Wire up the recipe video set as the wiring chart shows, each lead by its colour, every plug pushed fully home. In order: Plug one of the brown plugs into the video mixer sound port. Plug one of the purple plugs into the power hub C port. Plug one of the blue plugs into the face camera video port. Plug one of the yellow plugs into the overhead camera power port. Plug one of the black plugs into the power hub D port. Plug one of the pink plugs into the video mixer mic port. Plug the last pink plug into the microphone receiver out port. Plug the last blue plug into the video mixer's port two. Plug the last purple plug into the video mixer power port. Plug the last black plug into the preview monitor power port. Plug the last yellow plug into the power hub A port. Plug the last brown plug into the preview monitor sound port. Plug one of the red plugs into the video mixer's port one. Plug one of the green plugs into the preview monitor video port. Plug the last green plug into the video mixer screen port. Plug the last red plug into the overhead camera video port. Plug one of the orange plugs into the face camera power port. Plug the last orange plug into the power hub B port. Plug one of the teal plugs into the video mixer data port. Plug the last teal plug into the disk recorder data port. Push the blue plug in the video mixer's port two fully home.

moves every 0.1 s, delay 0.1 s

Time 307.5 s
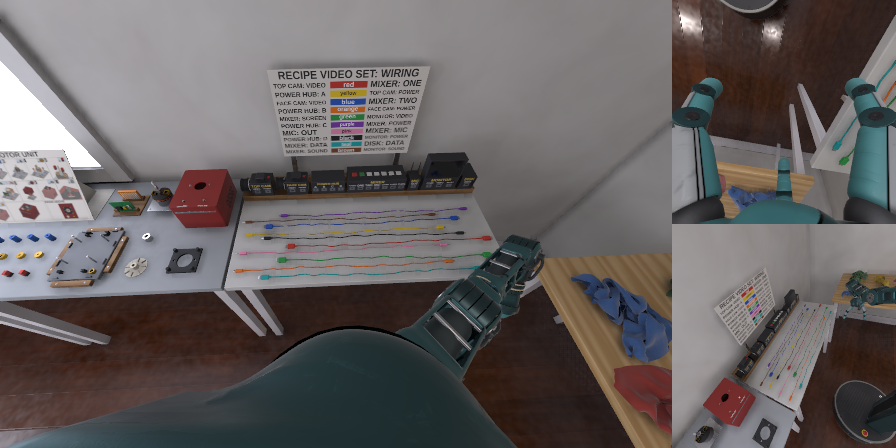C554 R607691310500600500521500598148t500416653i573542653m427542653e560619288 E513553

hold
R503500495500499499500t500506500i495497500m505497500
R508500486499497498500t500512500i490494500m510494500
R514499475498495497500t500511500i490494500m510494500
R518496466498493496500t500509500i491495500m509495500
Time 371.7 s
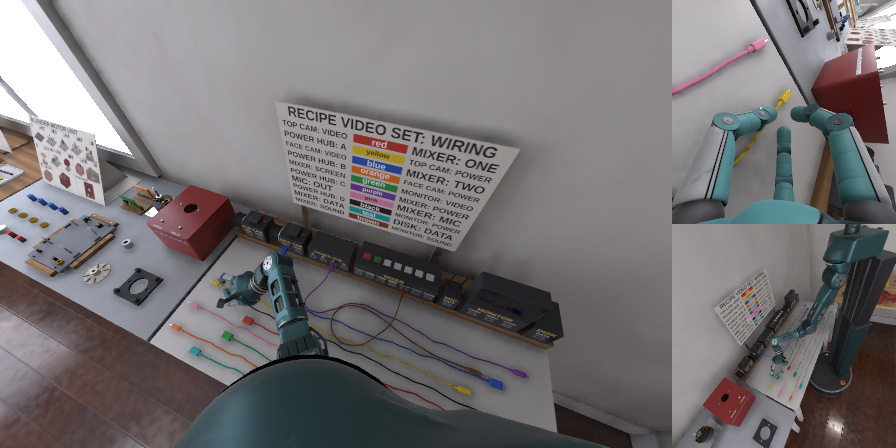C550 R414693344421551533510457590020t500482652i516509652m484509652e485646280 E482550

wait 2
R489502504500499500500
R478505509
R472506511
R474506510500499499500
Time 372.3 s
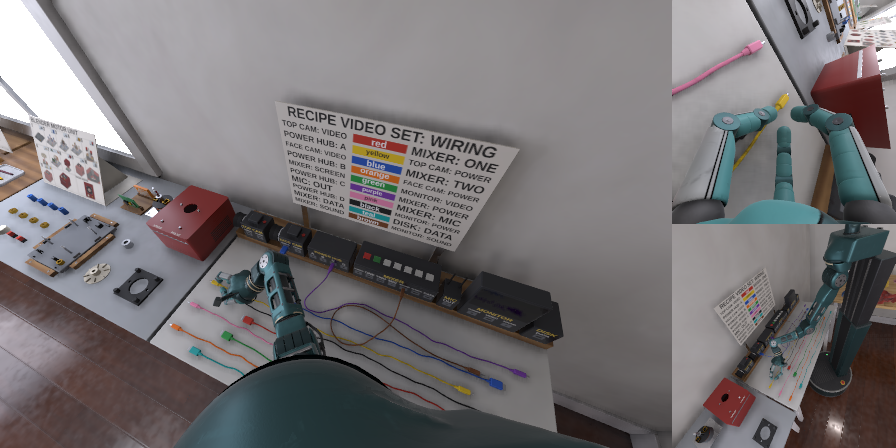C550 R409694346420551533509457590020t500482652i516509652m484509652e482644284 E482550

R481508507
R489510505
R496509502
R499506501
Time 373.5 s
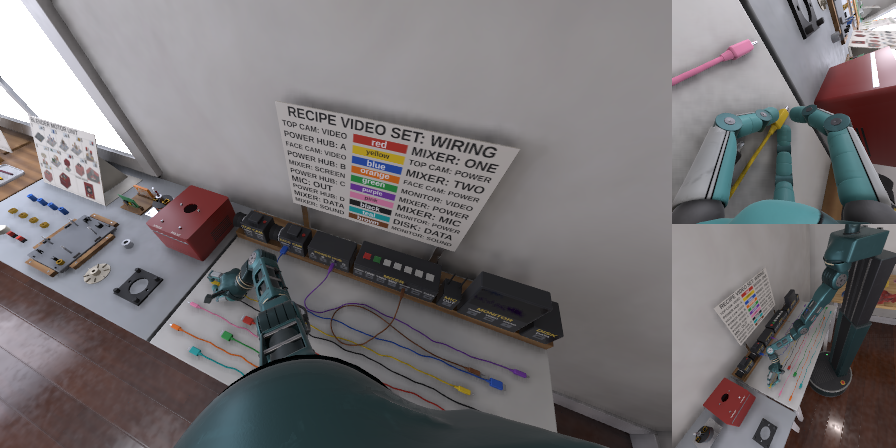C550 R401699350420551532509457590014t500485652i514508653m487508652e475636293 E482550

Rt500498500i496497500m499501500
Rt500504498i494497497m506497497
Rt500513494i485491490m517490490
Rt500521489i477487482m526485482
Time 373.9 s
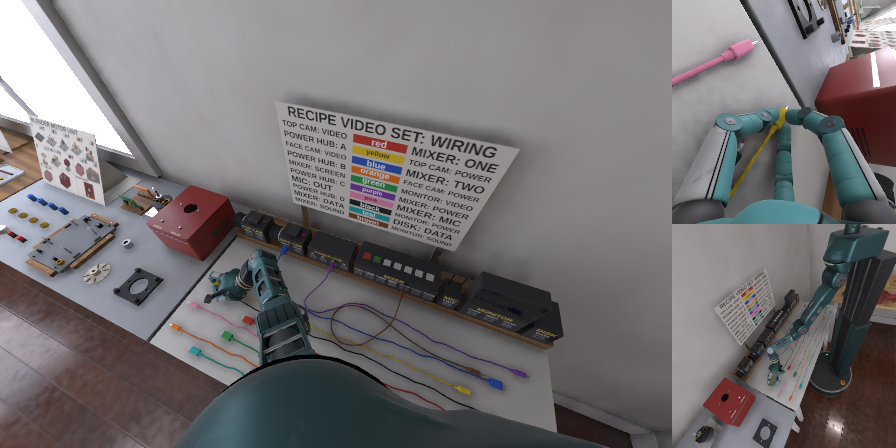C550 R401699350420551532509457590009t500485652i508504651m488507652e475636293 E482550

R500501499t500522487i480488483m526485480
Ri485491488m526485480
R500500499
R500497500i486492489
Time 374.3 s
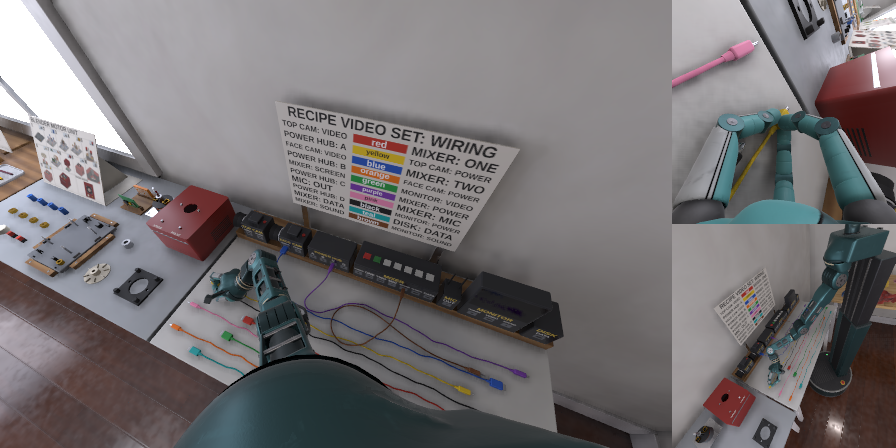C550 R401699350420551532509457590002t500487651i501501646m489506651e475636293 E482550

R500492500
R501487500t500516491i493496495m520488486
R501484499t500515492i495497496m518488487
R501489500m518488487
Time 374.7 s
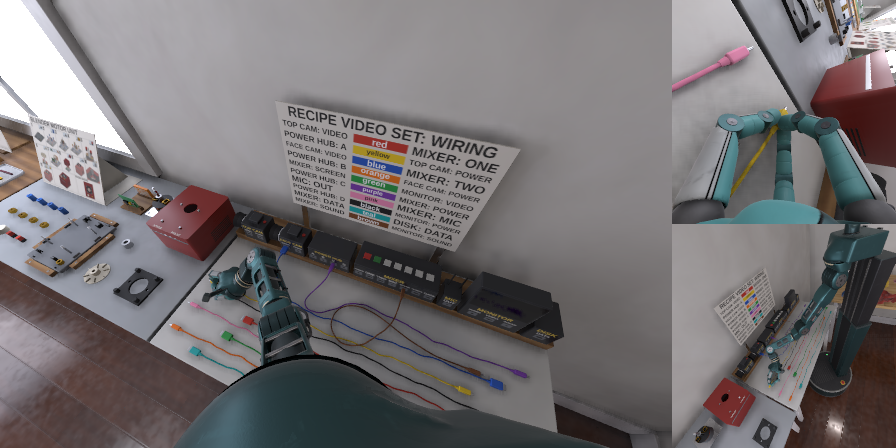C550 R401695349421552532508458590001t500487651i501500646m489506651e476637291 E482550

R500496500m518488487
Rm518488487
Rm518488488
R500500500500501500500i495497497m518487488
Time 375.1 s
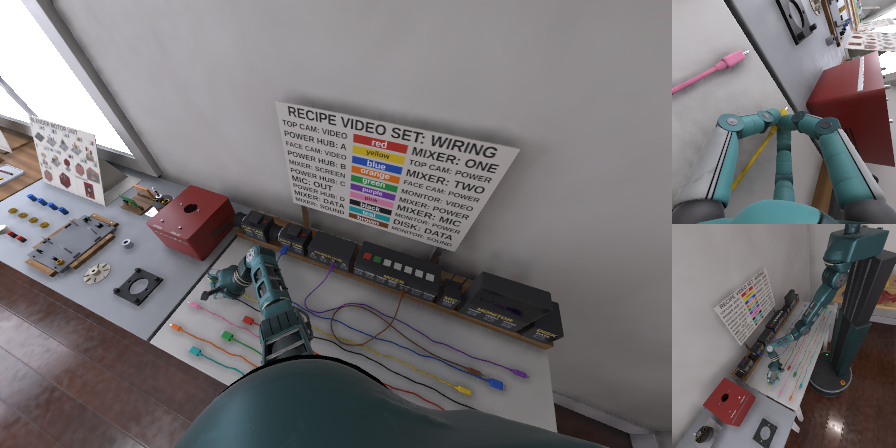C550 R401693349420552532508458590002t500487651i501501646m489506651e476638290 E482550

R500496501500504500500m518487487
R501492502501507500500m518487487
R501488504501511500500m518487487
R502486504501514500500m518487487
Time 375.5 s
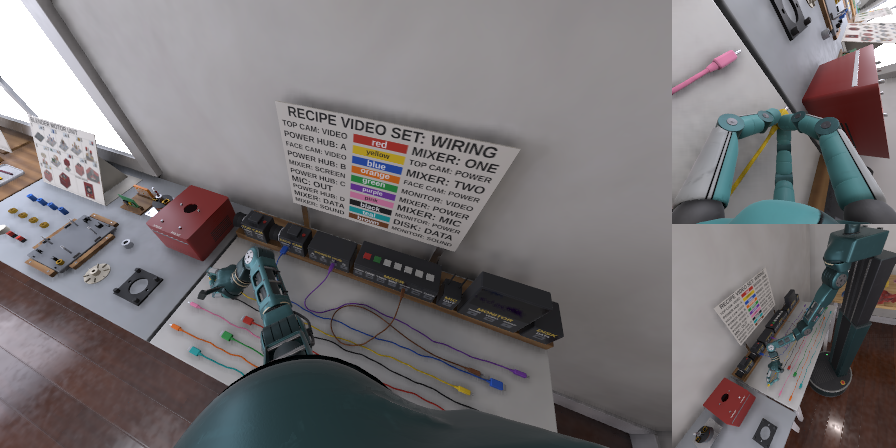C550 R401691350423552538515457589002t500487651i501501646m489506652e477640287 E482550

R503484505502516501500m518487487
R505483506502518501500m518486487
R506484507502518501500m518486487
R507486508502518500500m518486487
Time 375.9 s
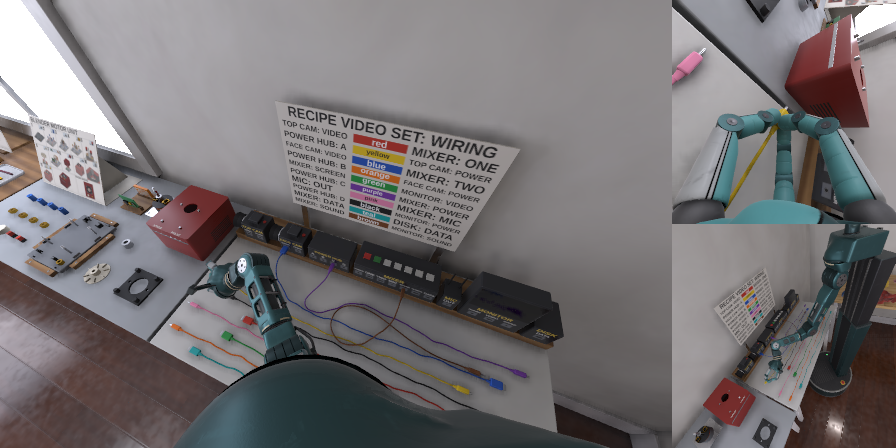C550 R403684354435550557537455582002t500487651i501501646m489506652e480646279 E482550

R509488510502519500500m518486487
R510490511502519500500m518486487
R510492511501518500500i496497498m518486487
R510493511501518501500m518486487
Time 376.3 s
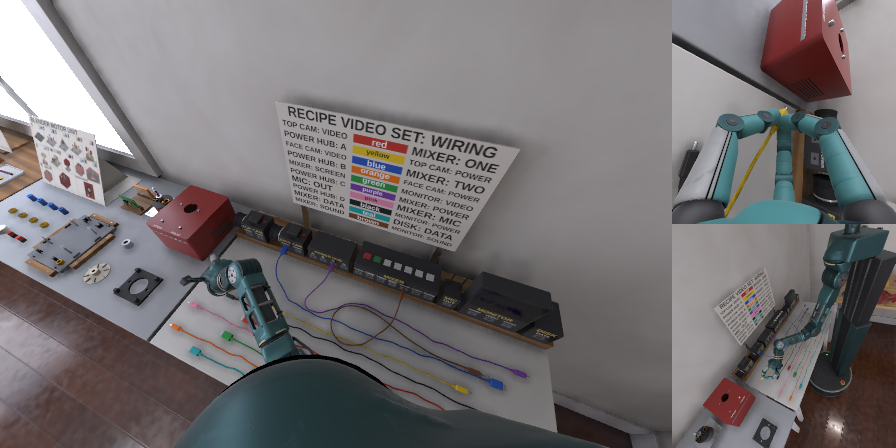C550 R408680358453549574557453567002t500487651i501501646m489506652e481648273 E482550

R511495512502518501500t499515491m518485486
R512496513502518500500t499515491i496497497m518485486
R512498513501519500500t499516491m518485486
R512499513501519501500t499515491m518485486
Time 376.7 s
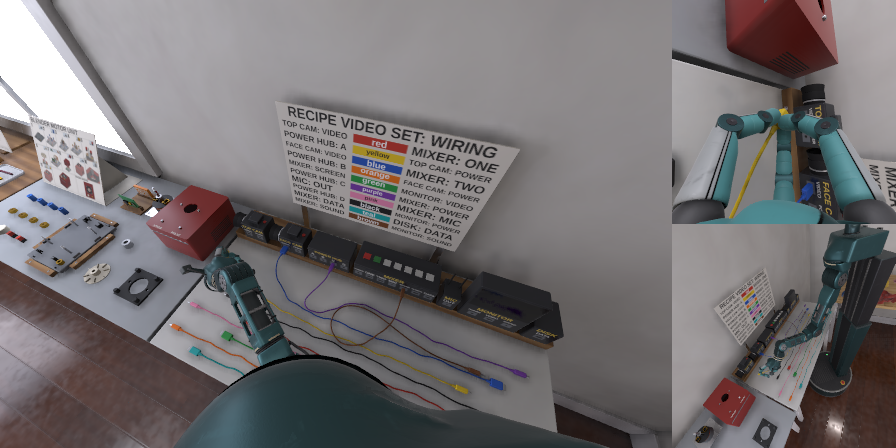C550 R413677364474547584573453549002t500487651i501501647m489506652e480649271 E482550

R511502512501518501500m518485486
R512503513501518500500t499515492m518485487
R512505512501518500500t499515492i496497498m517485487
R511507512500519501500t499517491i495497497m519484485
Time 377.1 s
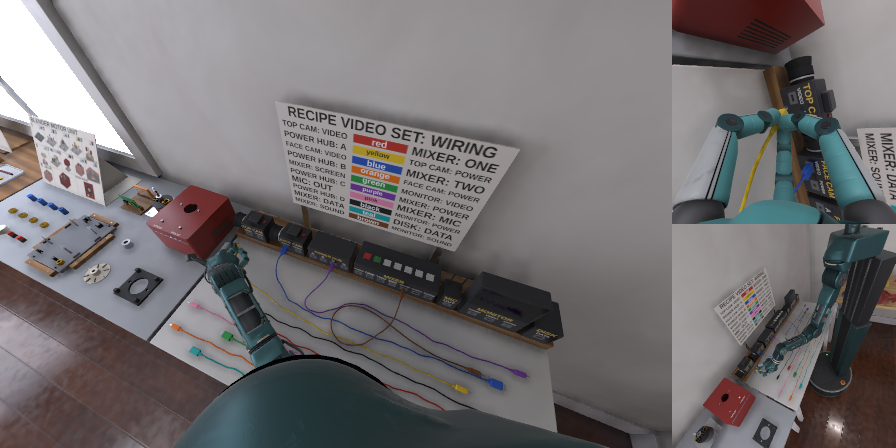C550 R419678370498546589584453526002t500487651i501501646m489506652e477648271 E482550

R511508512500519501500t499519489i493495494m521482482
R511509511500518501500t499517491i495497497m519484485
R510509509500516501500t499519489i493495495m521482482
R509507508501513501500t499516491i497498498m517484486
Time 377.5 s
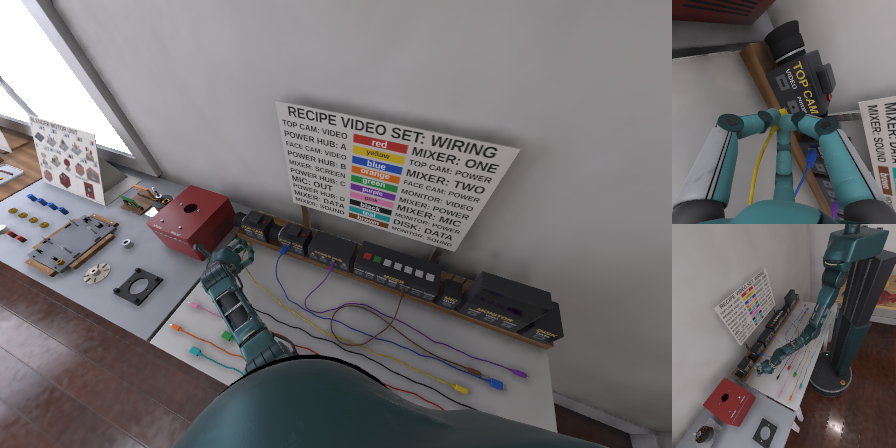C550 R425682375521546586589454502002t500487651i501501646m489506651e472645275 E482550

R507506506501509501500t499518490i495496497m520483484
R505504503500507501500t499516491i497498498m517484486
R503502501t499516491m518484486
R501501501500502500500t499516491i498498498m518484486
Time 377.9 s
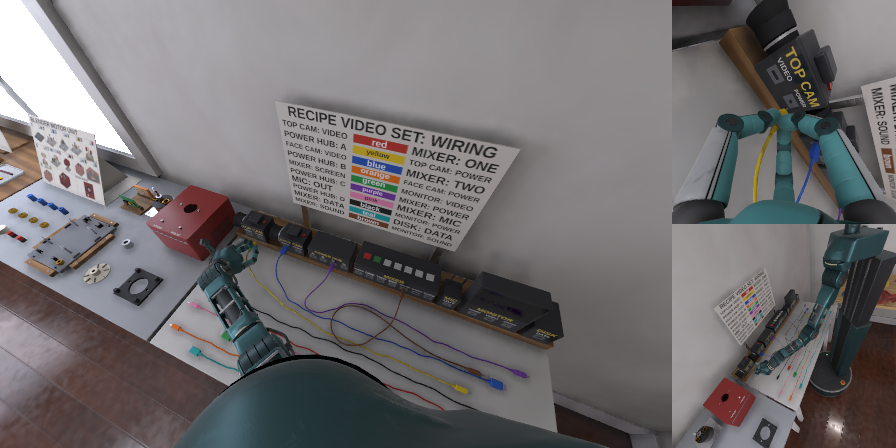C550 R427684377532545583589455490002t500487651i501501647m489506651e469642278 E482550

R501501501t499516491i498498499m518484486
Rt499516491i498498499m518484486
Rt499516491i498498499m518484486
Rt499516491i498498499m518483486
Rt499516491i498498499m518483486
Rt499516491i498498499m518483486
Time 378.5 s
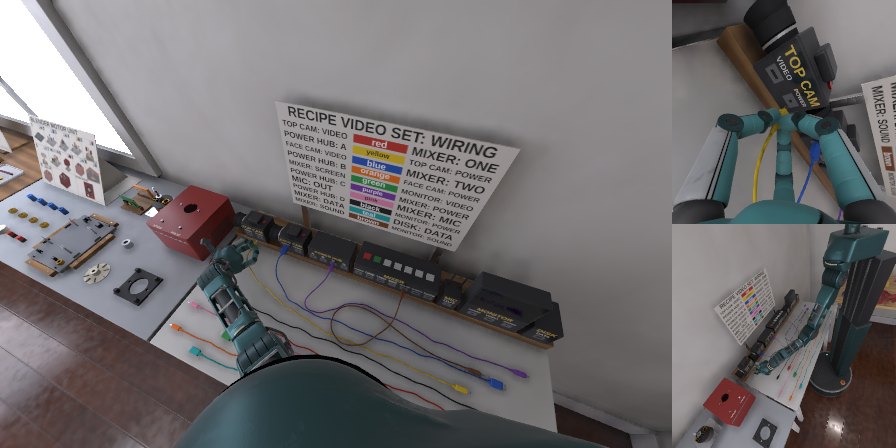C550 R428684377533545583589455489002t500487651i501501647m489506651e468642278 E482550

Rt499516491i498498499m518483486
Rt499516491i498498499m518483485
Rt499517491i498498499m518483485
R501500502499501501500t499517491i498498499m518483485
R501499505498502501500t499517491i499498499m518483485
R502499506498502501500t499517490i499498499m518483485
R502499506t499517490m518483485
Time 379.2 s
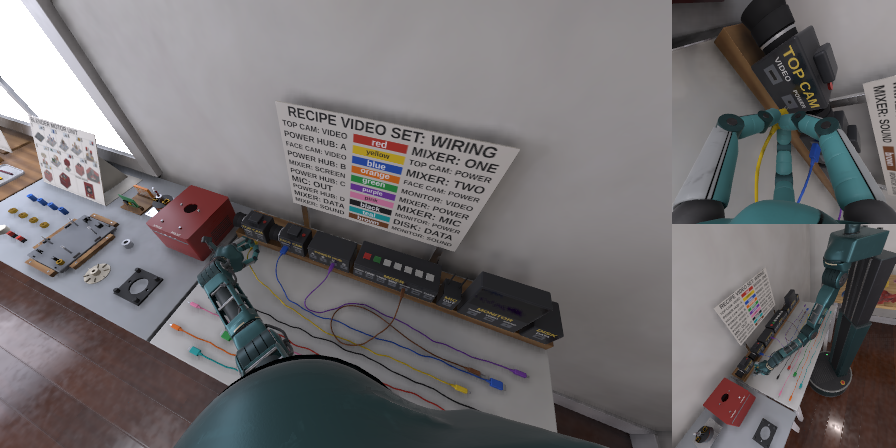C550 R428684379534547582589456489002t500487651i502501647m489506651e468641280 E482550

R502500505499501500500t499517490m518483485
R502500505t499517490m518483485
R502500505t499517491i499499500m518482485
R502500505t499517491i499499500m518482485
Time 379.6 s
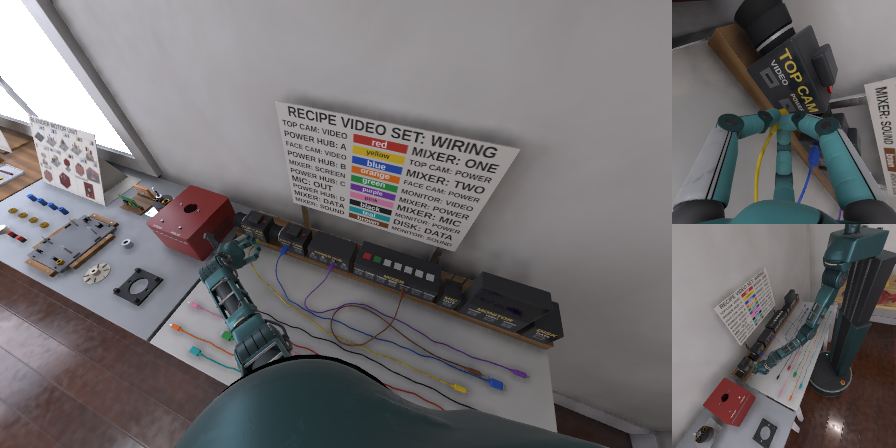C550 R429684381535548581589456488002t500487651i502501647m489506651e467640282 E482550

R502500505t499517491i499499500m518482485
R503500506t499518490i498498499m519482484
R504500507t499520488i495496497m522480481
R505500508t499522486i492495494m524479478
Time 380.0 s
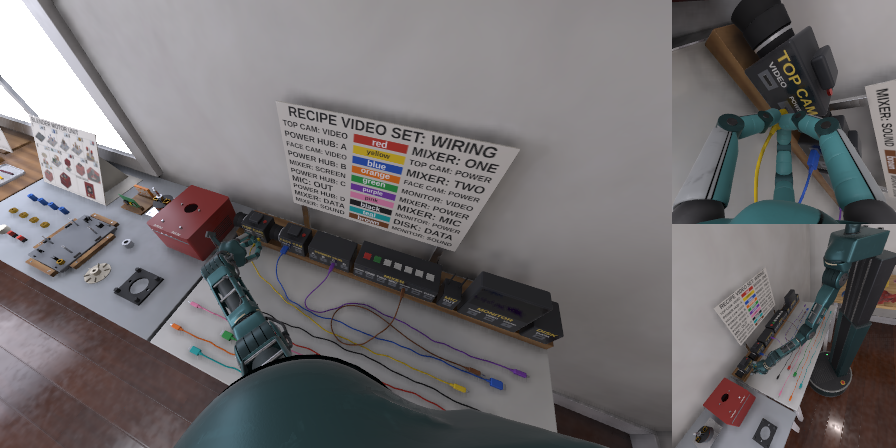C550 R430684383534548581589456488002t500487651i502501647m489506651e467639284 E482550

R505501508t499523485i491494493m525479477
R505502509t499522487i492494494m525479478
R506502511t499521487m524479479
R507501512t499521487i492495495m524479479
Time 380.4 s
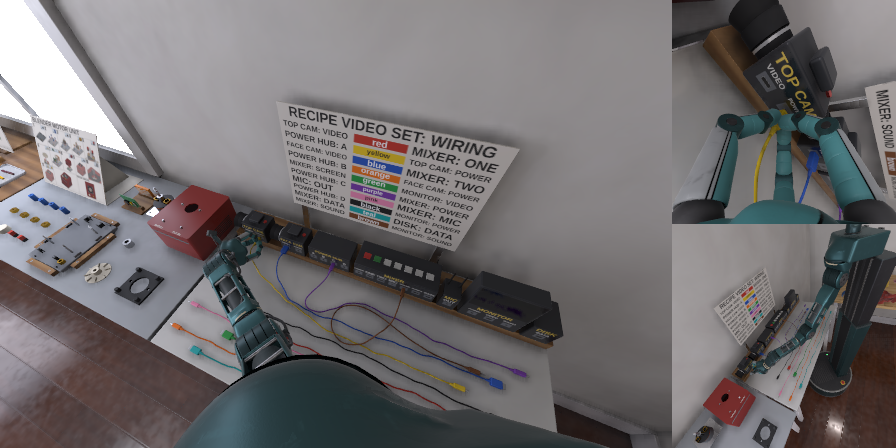C550 R430684384534548581589456488001t500487651i501501646m489506651e467639285 E482550

R507502511t499521487i492495495m524479479
Rt500520488i485491487m526485481
hold
hold
R503501503
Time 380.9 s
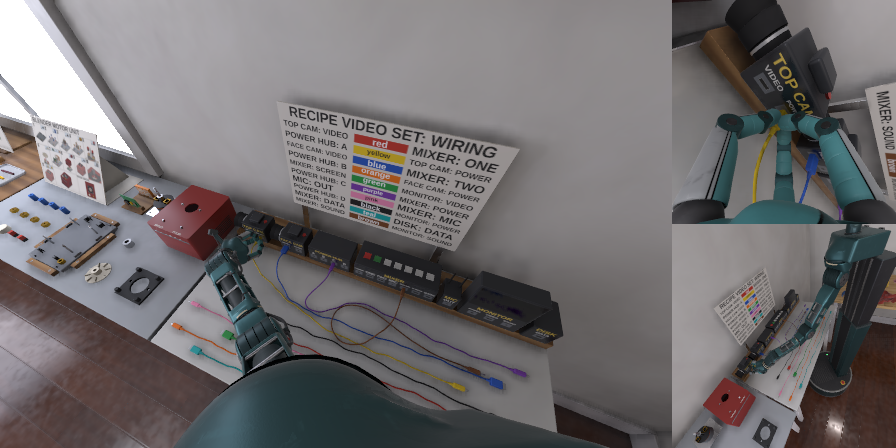C550 R431684385534548581589456489001t500487651i501501646m489506651e467638286 E482550

R500500499t500516491i489494491m520488486
R500500499t500506497i496498497m507496496
R500500499t500499500i501500500m499500500
Rt500499500i501501500
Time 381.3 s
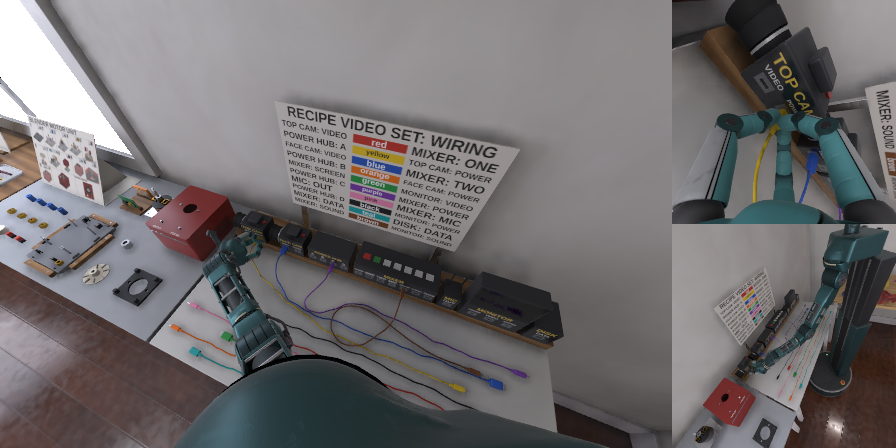C550 R430684383534548581589456488002t500486651i501501646m488507651e467639283 E482550

R500500500t500499500m499500500
R500500500i501501500
R499500499
R498498496t500501499m501499499
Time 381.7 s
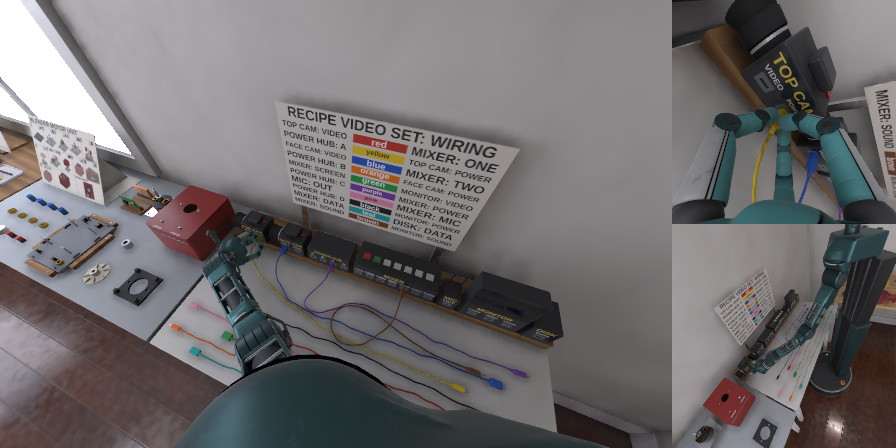C550 R430684383535548581589456488006t500484652i502501646m487508652e467639284 E482550

R498495494
R497490492
R496485490
R496480488i505503502
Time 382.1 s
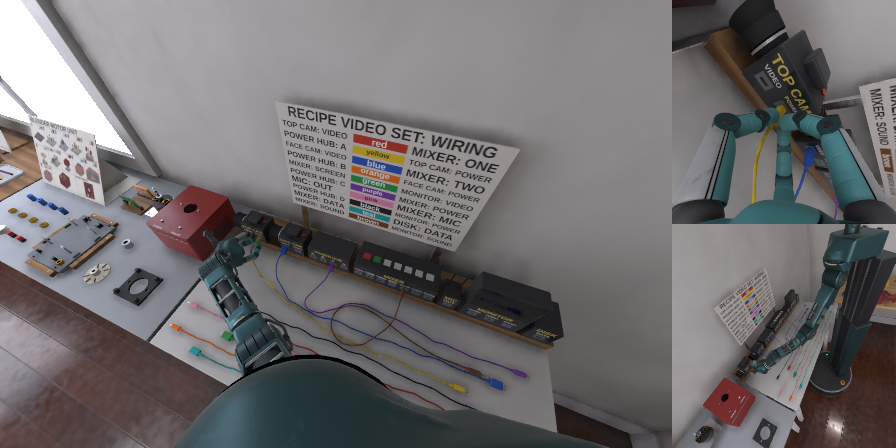C550 R429681380534548581589456488005t500485651i502501646m487507651e467640282 E482550

R496479487500499500500t500498501i510506504m497501501
R496487487500495500500t500497501i511506505m497502501
R498497487499490499500t500497501i508505504
R500503486499486499500t500498501i505503503m498501501
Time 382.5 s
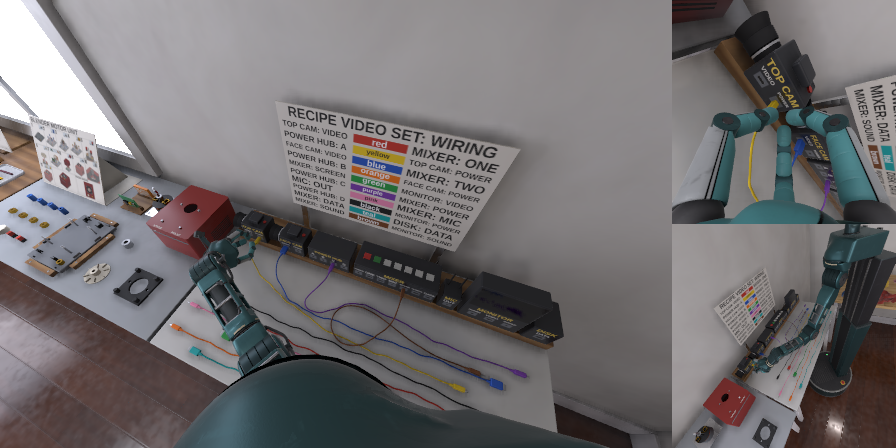C550 R427675375530548582590456493015t500483651i512507650m485508652e469643277 E482550

R501504484499483499500
R501505483499482499500i502501501
R501505483498482499500
R501506483498482499500
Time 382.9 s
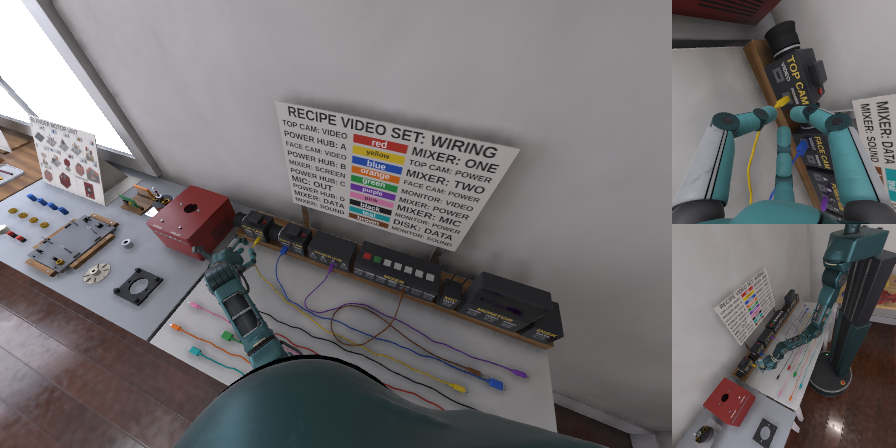C550 R426676368509550586588455516020t500481652i515509652m484509652e477648271 E482550

R501505483499482499500
R501506483499482499500
R501506483499482499500
R502506483499482500500
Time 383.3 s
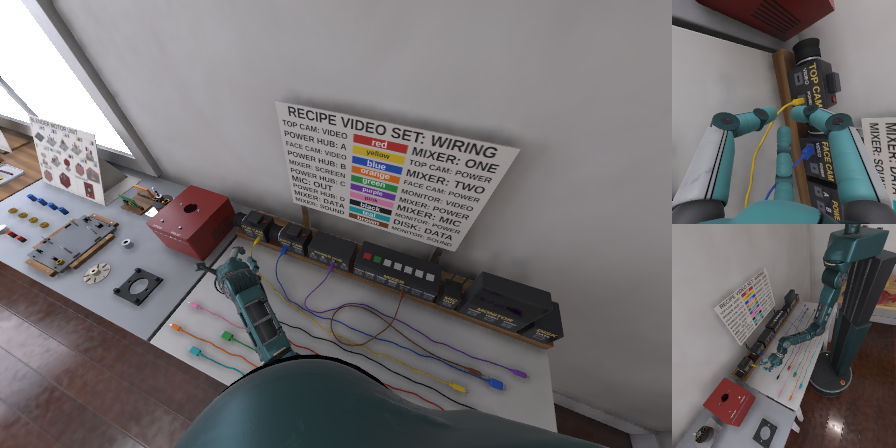C550 R426679360487552585579454540020t500481652i516509652m484509653e484651265 E482550

R502507483499482500500
R502507483499482500500
R502507483499482500500
R503507483500482500500
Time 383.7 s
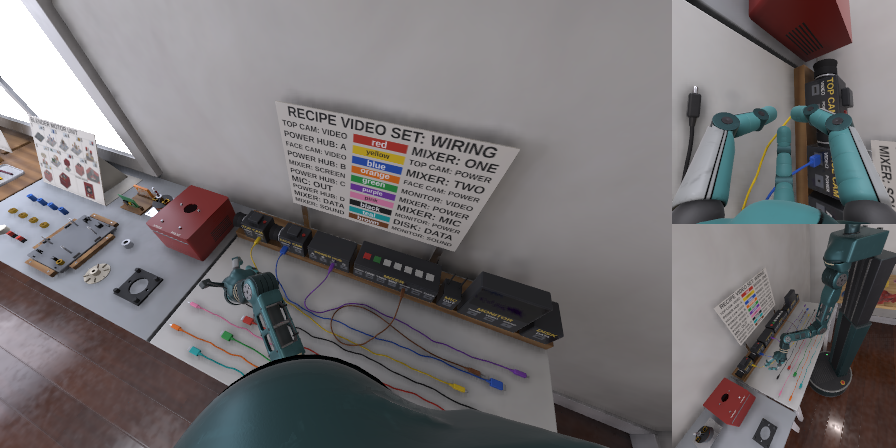C550 R427682352465553577565455561020t500481652i516509652m484509653e489653261 E482550

R503507484500482500500
R503508484499482501500
R503509484499482501500
R503510484499482501500
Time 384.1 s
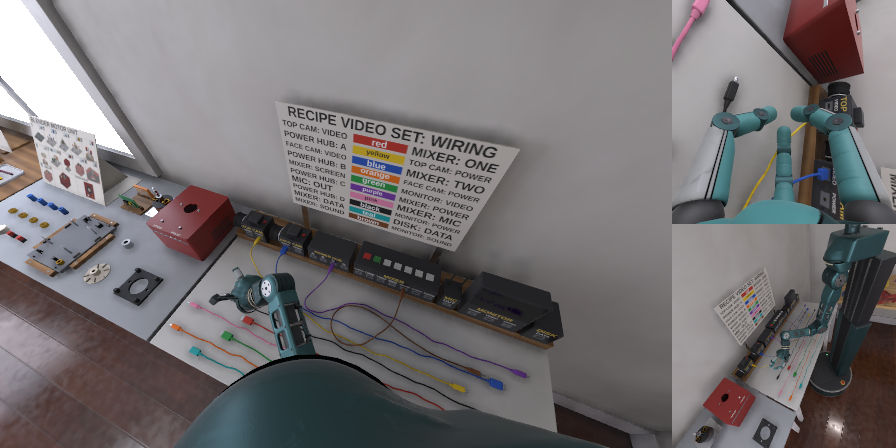C550 R427685345445553565547456576020t500481652i516509652m484509653e492653260 E482550

R504510484500482501500
R504511484500482501500
R504511485499482501500
R504509488499484500500
